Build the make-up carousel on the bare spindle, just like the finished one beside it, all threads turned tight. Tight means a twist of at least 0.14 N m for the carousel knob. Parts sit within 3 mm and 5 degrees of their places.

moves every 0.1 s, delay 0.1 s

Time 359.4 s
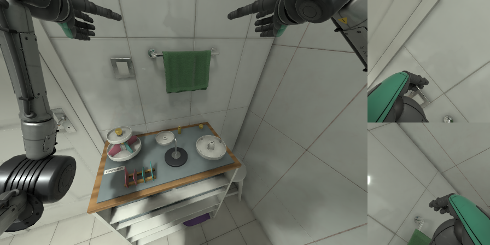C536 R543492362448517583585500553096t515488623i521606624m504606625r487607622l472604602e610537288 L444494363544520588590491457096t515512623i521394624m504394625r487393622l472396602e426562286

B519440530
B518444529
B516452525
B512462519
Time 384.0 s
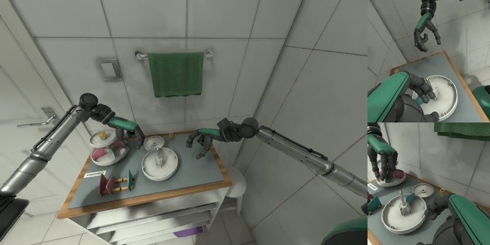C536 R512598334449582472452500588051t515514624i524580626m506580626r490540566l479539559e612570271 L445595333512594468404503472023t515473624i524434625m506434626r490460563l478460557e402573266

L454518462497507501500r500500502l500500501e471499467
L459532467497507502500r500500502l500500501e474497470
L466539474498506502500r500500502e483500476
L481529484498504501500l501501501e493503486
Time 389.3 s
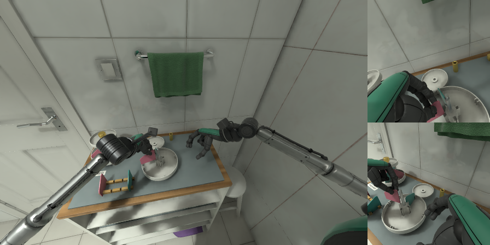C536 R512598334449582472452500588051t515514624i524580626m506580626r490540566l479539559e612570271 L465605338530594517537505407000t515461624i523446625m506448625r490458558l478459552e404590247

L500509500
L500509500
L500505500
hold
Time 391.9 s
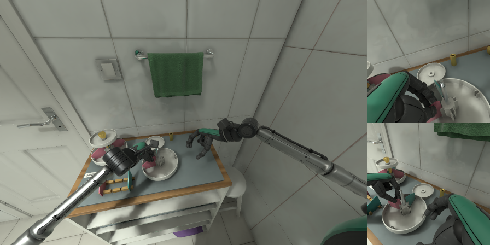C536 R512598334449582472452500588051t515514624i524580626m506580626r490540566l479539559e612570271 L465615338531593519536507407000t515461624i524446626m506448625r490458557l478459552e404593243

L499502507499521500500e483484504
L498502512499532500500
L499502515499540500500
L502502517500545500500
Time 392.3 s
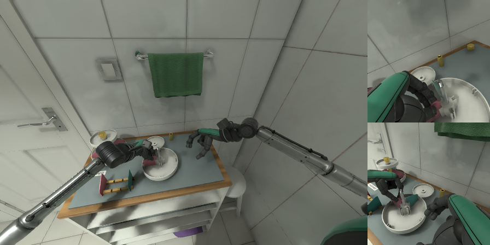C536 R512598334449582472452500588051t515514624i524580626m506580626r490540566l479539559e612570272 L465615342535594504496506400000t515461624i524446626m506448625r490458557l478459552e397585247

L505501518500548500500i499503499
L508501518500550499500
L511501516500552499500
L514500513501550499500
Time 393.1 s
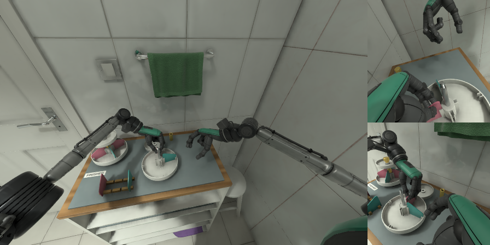C536 R512598334449582472452500588051t515514624i524580626m506580626r490540566l479539559e612570271 L472615350516593468405507471000t515461624i523447625m506448625r490458557l478459552e421570281

L503500500
hold
hold
hold
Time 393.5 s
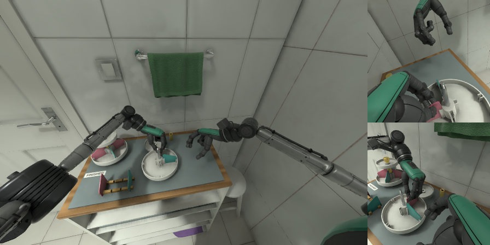C536 R512598334449582472452500588051t515514624i524580626m506580626r490540566l479539559e612570271 L472615350514593467403507477000t515461624i523447625m506447625r490458557l478459552e424568283

Lt501494498i500501499
L501501501t500497499i500501500m500502499
L500500500t500501500i500499500m500499500
L500497500
L499484502t500501500i500498500m500498500
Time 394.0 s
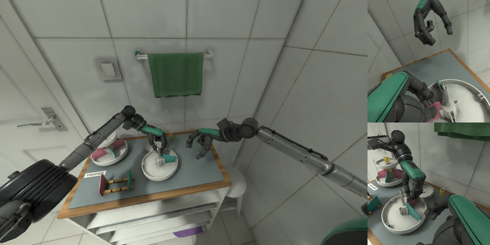C536 R512598334449582472452500588051t515514624i524580626m506580626r490540566l479539559e612570271 L472615350514593467403507477002t515463625i523446625m506446626r490458557l478459552e424568283

L497470504500497500500t500502500i500497500m500498500
L492473500501485501500t500504500i500496500m500496500
L487485493500473502500t500509500i500491500m500490500r500501504l500501502
L484494487500464502500i500490500m500490500l501503503
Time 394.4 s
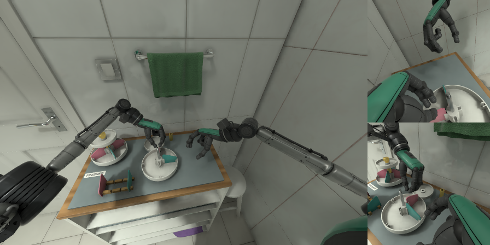C536 R512598334449582472452500588051t515514624i524580626m506580626r490540566l479539559e612570271 L470606350518594470409505459011t515467625i523441625m506441625r490458558l478459553e414570277

L484497484500458502500l501503504
L485501481500454502500m500497500r500500502l501502503
L486502479501452502500r500500502l500500502
L487501479501452502500r500500502l500500502
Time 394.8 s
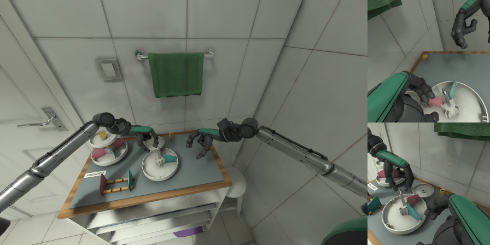C536 R512598334449582472452500588051t515514624i524580626m506580626r490540566l479539559e612570271 L463606344529595487451503413023t515472625i523434625m506434625r490459562l479462557e396575257

L488501479500452502500r500500502
L487501480500452502500r500500502
L487502481500452502500l500499501
L486501482499451502500r500501501e509515497
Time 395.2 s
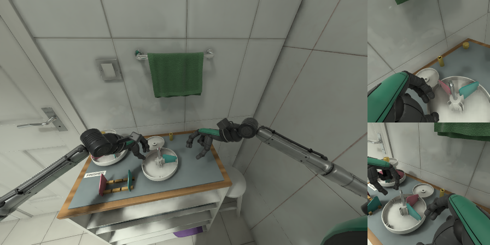C536 R512598334449582472452500588051t515514624i524580626m506580626r490540566l479539559e612570271 L458607336528596507516503401024t515473625i523434625m506434625r490459565l479462558e391578246

L487501482498451501500r500501501l500499501e517518507
L486502482497451501500r500501501e524520513
L487503482496451500500e530521517
L489502484496456501500e530517518
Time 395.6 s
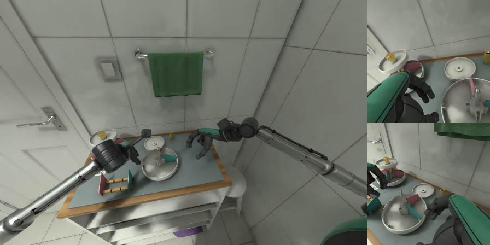C536 R512598334449582472452500588051t515514624i524580626m506580626r490540566l479539559e612570271 L451607329518596521575501434024t515473625i523434625m506434625r490460566l478461559e399585249

L493502489497471501500
L501500495498485501500e507496516
L506500498498492500500e484464529
L497500497498490500500e472441533
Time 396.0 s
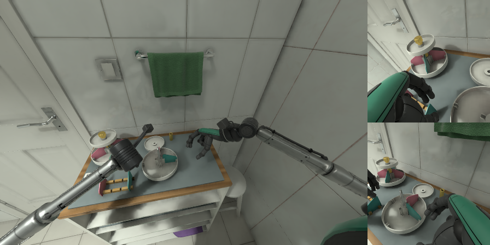C536 R512598334449582472452500588051t515514624i524580626m506580626r490540566l479539559e612570271 L451607326511597524591500458024t515473625i523434625m506434625r490460566l478461559e402582257

L490502495497488500500e478450523
L492501495498489500500e491471514
L497500495498491500500e498478514
L498499496498491500500e498475514
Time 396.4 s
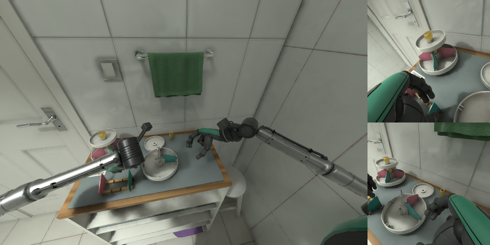C536 R512598334449582472452500588051t515514624i524580626m506580626r490540566l479539559e612570271 L448608324507597523596500473024t515473625i523434625m506434625r490460566l478461559e396567264

L497500497499491500500e499475513
L497501496499489500500e501475514
L494502491498477500500e506462522
L490501488497465500500e513455526
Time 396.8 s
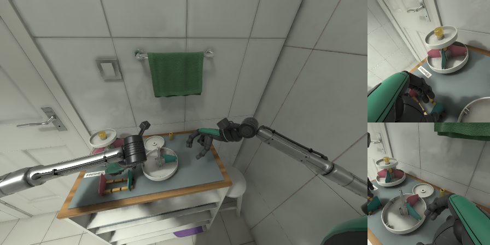C536 R512598334449582472452500588051t515514624i524580626m506580626r490540566l479539559e612570271 L446609322503597523600499493024t515473625i523434625m506434625r490460566l478461559e396555271

L491498491498471501500e511466518
hold
hold
hold
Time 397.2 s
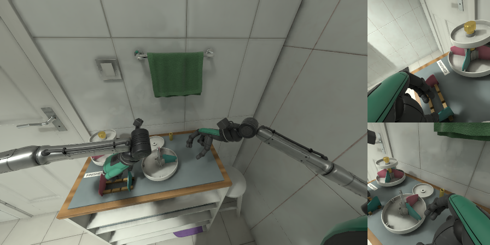C536 R512598334449582472452500588051t515514624i524580626m506580626r490540566l479539559e612570271 L443609320496598521598500518024t515473625i523434625m506434625r490460566l478461559e399546275

L501508502t500497500i500501500m500503500
L502516504499499500500t500494500i500504500m500505500
L502520505m500505500
L501519505t500495500i500504500m500506500
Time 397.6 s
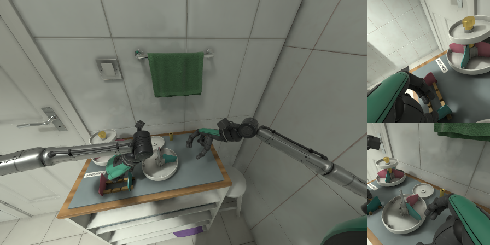C536 R512598334449582472452500588051t515514624i524580626m506580626r490540566l479539559e612570271 L444614321496598520598500519015t515468625i523437625m506438626r490460566l478461559e401549276

L500517504t500495500i500504500m500506500
L499514503t500495500i500504500m500506500
L499510502t500495500i500504500m500506500
L500507501t500495500i500504500m500506500
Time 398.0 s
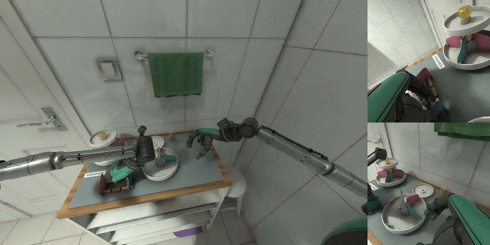C536 R512598334449582472452500588051t515514624i524580626m506580626r490540566l479539559e612570271 L444620322496598520598500519004t515462625i523441625m506445626r490460566l478461559e402552276

Li500504500m500502500
L500502500t500500499i500505500m500500499
L500501500i500505500
Lt500498499m500502499
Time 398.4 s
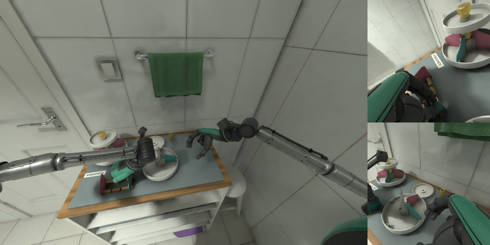C536 R512598334449582472452500588051t515514624i524580626m506580626r490540566l479539559e612570271 L444621323496598520598500519001t515462625i523446626m507446626r490460566l478461559e402552276

Lt501491498i500500499m499504499
Lt501488497i500501498m499505498r500500497l501500497
L500497500
L500481500t500491498i499503499r500500497e496489500
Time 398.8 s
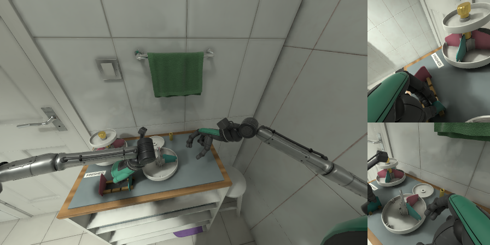C536 R512598334449582472452500588051t515514624i524580626m506580626r490540566l479539559e612570271 L444621323496598520598500519000t515460624i524446625m506446626r490460563l479461557e402552276

L500464500501501500500r500500497l500500498e494481500
L503457503501509500500t501492498l500500498
L506462506500519500500i499504498r500500497l500499498
L510475511500532501500
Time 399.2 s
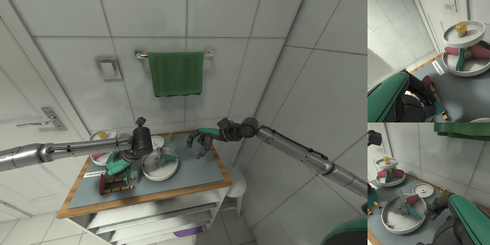C536 R512597334449582472452500588051t515514624i524580626m506580626r490540566l479539559e612570271 L445605324499598521600500506000t515460625i524445625m506446626r490460560l479460555e399544276

L512488515501541502500r500499498l500499498e487482490
L514495517501546502500e485484487
L514496517501548501500e482486482
L515497516501548501500r499499499l500499499e480490479
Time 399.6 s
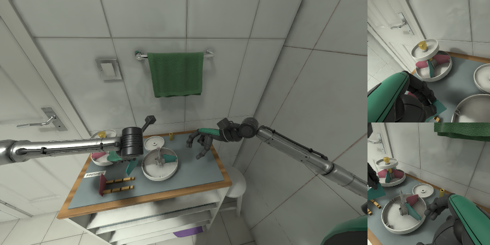C536 R512598334449582472452500588051t515514624i524580626m506580626r490540566l479539559e612570271 L451602330509598519585502447000t515460625i524445625m506446626r491459559l479459553e393538271

L515495517502548501500e480492477
L516496518502548501500e483494479
L518497518502545501500e488495485
L521500514501531500500e497498497
